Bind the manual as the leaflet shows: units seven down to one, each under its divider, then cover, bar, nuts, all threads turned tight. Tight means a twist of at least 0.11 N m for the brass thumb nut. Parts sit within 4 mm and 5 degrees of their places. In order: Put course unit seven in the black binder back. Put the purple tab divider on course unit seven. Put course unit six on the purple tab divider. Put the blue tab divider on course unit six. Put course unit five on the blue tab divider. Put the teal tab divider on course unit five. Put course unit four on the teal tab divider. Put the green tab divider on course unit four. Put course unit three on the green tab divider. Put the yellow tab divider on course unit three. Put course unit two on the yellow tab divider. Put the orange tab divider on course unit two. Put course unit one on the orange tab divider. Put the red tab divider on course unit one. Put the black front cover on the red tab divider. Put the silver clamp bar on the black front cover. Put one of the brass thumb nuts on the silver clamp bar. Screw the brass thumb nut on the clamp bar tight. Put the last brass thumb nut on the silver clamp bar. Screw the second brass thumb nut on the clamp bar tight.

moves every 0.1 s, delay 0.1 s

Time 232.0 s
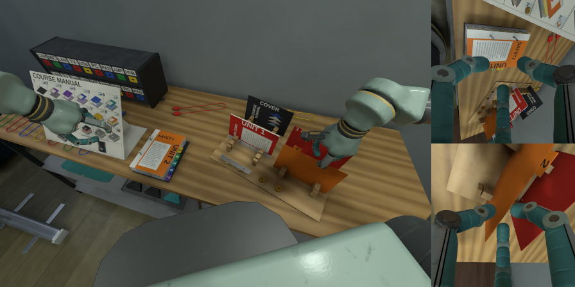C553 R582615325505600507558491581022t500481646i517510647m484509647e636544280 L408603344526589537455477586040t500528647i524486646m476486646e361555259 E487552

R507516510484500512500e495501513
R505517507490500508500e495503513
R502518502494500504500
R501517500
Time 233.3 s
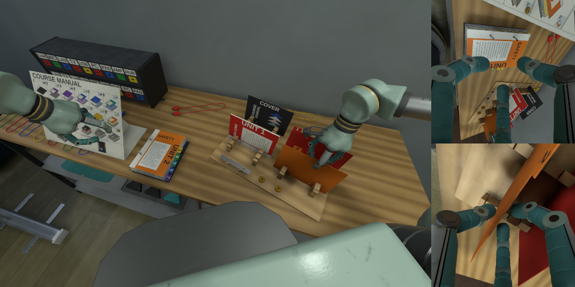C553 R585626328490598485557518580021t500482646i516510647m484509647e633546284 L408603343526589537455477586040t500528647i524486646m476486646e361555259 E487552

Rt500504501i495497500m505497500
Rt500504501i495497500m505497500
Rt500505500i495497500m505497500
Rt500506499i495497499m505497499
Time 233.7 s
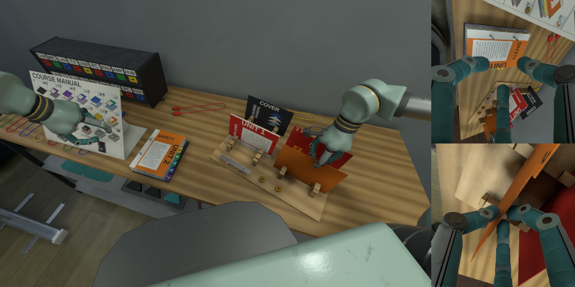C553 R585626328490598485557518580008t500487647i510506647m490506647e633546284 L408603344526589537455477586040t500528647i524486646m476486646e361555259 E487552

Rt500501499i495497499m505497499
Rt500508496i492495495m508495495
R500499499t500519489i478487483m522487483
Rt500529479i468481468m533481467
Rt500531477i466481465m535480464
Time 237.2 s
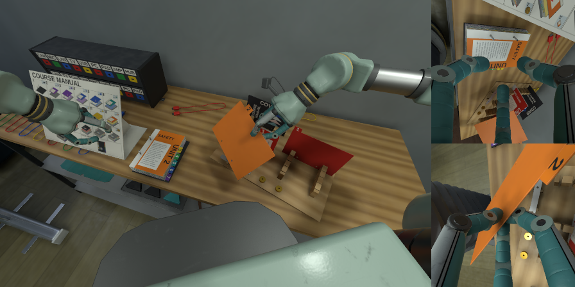C553 R527600337434575491565563544000t500492646i504503645m495503646e622546302 L408602343526589537455477586040t500528647i524486646m476486646e361555258 E487552

R428531509493518524500
R428531509493518524500
R428531509493518523500
R428531509493518523500
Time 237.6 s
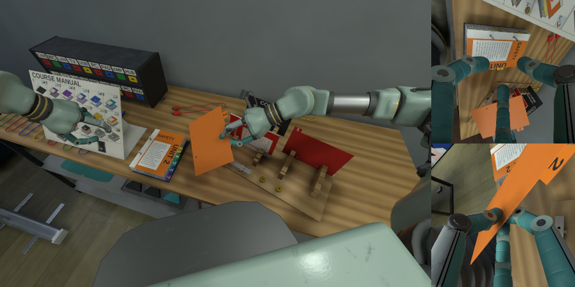C553 R503610341417555499553580526000t500492645i504503645m495503646e614558312 L408602343526589537455477586040t500528647i524486646m476486646e361555258 E487552

R428531509493518523500
R427531508493518523500e443562517
R428532508493518523500e441572506
R432532507494517521500e441581493
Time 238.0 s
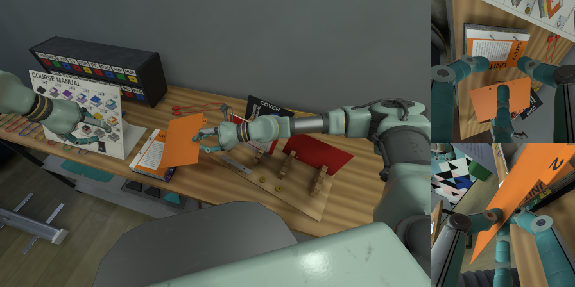C553 R480619345407534512535593510000t500492645i504503645m495503646e599574320 L408603343526589537455477586040t500528647i524486646m476486646e361555258 E487552

R439532506494516519500e444582482
R453530504496512515500e453573474
R467527503497509511500e463560472
R483522501e476540477
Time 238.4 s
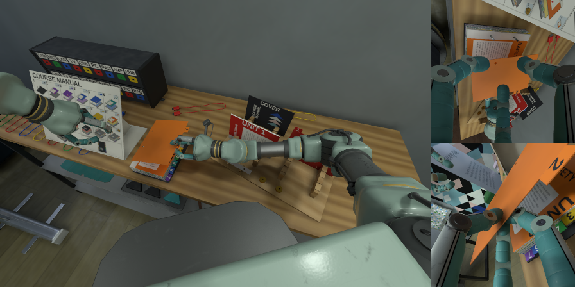C553 R460629348405515526516599499000t500492645i504503645m495503646e581598317 L408603343526589537455477586040t500528647i524486646m476486646e361555258 E487552

R493516499499503503500
R499508499
hold
R501500499
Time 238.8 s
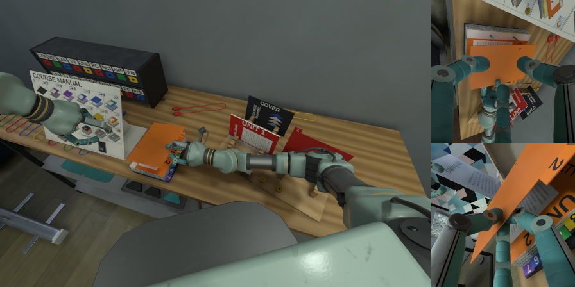C553 R455636349405510530510599497000t500492645i504503645m495503646e576609311 L408603343526589537455477586040t500528647i524486646m476486646e361555258 E487552

hold
hold
hold
R498500500501501498500e495500503
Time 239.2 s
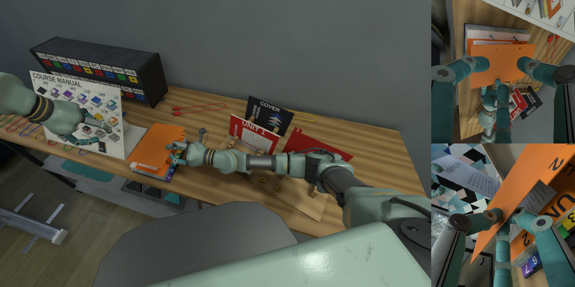C553 R455636349405510530510599497000t500492645i504503645m495503646e576609311 L408603343526589537455477586040t500528647i524486646m476486646e361555258 E487552

R494503501501501495500e492497506
R491505501501500493500
R491506501501500492500
R495506500501500494500
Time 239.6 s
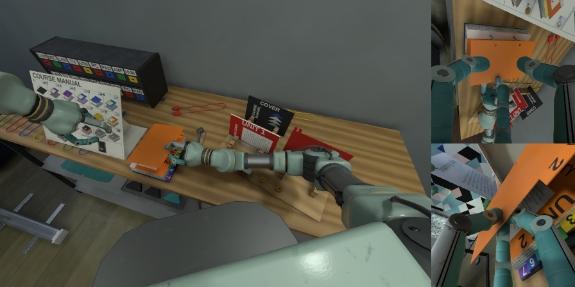C553 R454638350406515531515599498000t500492645i504503645m495503646e574608313 L408603343526589537455477586040t500528647i524486646m476486646e361555258 E487552

R499506500
R501505500
R501502500
R500500500
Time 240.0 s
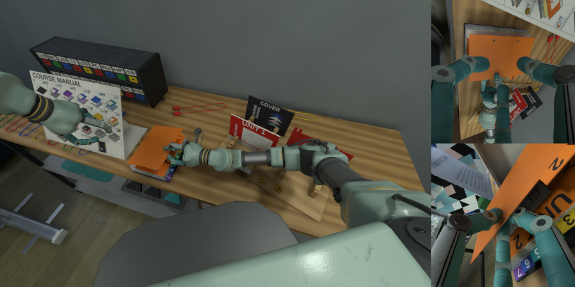C553 R453640350407519531519598499000t500492645i504503645m495503646e572604316 L408603343526589537455477586040t500528647i524486646m476486646e361555258 E487552

R499500500
R499500499
R499500497
hold
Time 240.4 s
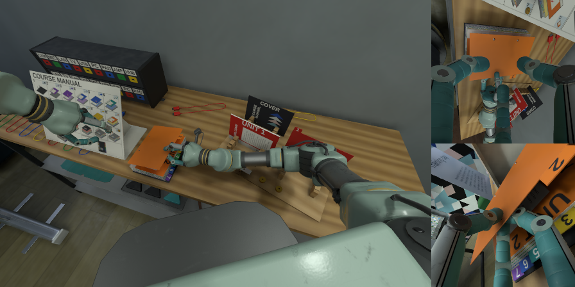C553 R452641351407519531519598499000t500492645i504503645m495503646e571605316 L408603343526589537455477586040t500528647i524486646m476486646e361555258 E487552

R500499497
R501499497
R502500498
R501502499
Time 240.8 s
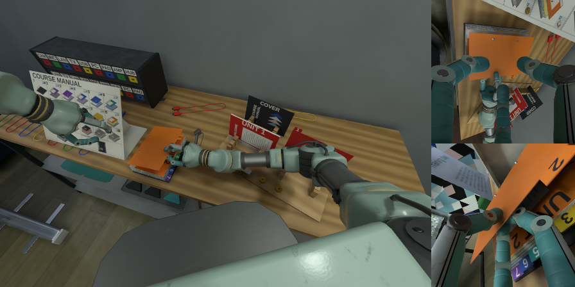C553 R452641350407519531519598499000t500492645i504503645m495503646e571605315 L408603343526589537455477586040t500528647i524486646m476486646e361555258 E487552

R501504500
R500503499
hold
hold
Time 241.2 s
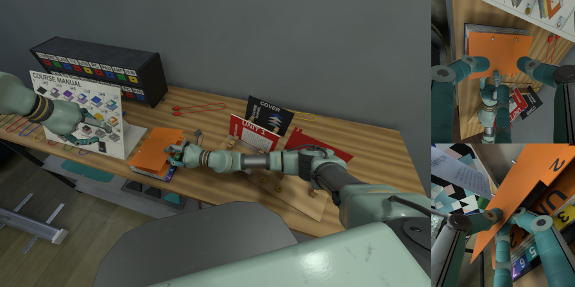C553 R452643351407519531519598498000t500492645i504503645m495503646e571607314 L408603343526589537455477586040t500528647i524486646m476486646e361555258 E487552

hold
R500498499
hold
R500499499500500499500
R499502499500500497500
R500503499501500496500
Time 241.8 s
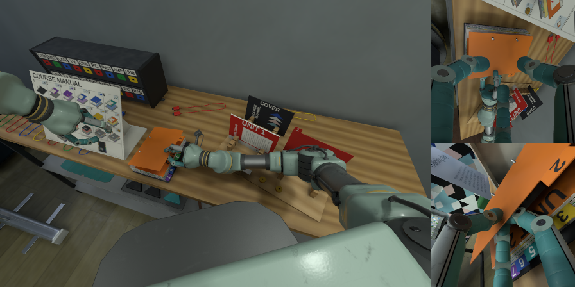C553 R452643351407519531519598498000t500492645i504503645m495503646e571608313 L408603343526589537455477586040t500528647i524486646m476486646e361555258 E487552

hold
hold
hold
hold
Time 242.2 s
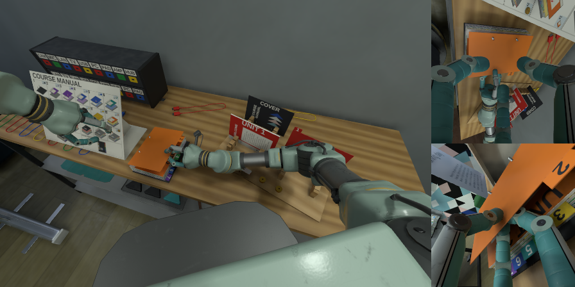C553 R452644351408521532522597499000t500492645i504504645m495503646e570605316 L408603343526589537455477586040t500528647i524486646m476486646e361555258 E487552

hold
Rt500515491i481488486m520489485
R500498499t500501500i499500500m501500500
R501498498t500499500i501501500m499501500
Rt500498500i502501500m498501500
R502498498t500497499i503501499m498501499
R504497498t500492500i508503500m493504500
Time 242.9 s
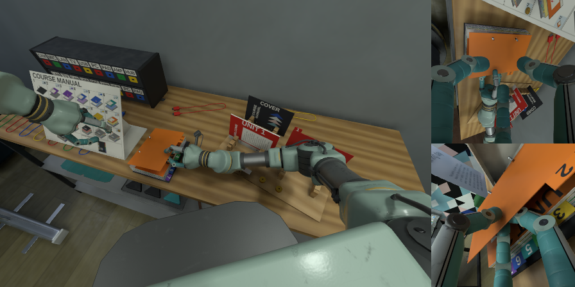C553 R453644350408522532523597499003t500489646i506506646m492505647e570605316 L408603343526589537455477586040t500528647i524486646m476486646e361555258 E487552

R509496497t500489500i511504500m491505500
R513495495t500493501
R517495494i505502501
R520494493
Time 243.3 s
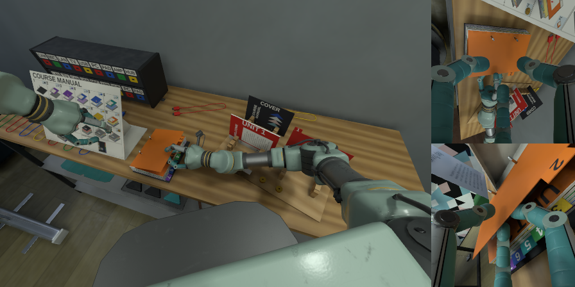C553 R454644350408522532523597499021t500480646i515509646m485509646e573604316 L408603343526589537455477586040t500528647i524486646m476486646e361555258 E487552

R522494492
R524492491
R523488491
R522482491
